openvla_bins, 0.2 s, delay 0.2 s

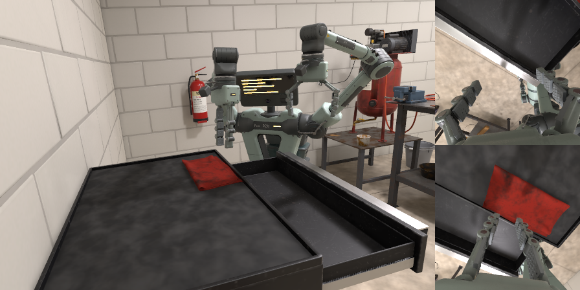R 21 -14 857, -1 98 18, -51 -16 84, 38. L 294 -91 893, 7 96 28, -87 -8 48, 116. Camera 1291, -7 -96 -28

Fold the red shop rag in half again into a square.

126 120 134 132 140 127 76 128 128 128 128 128 128 255
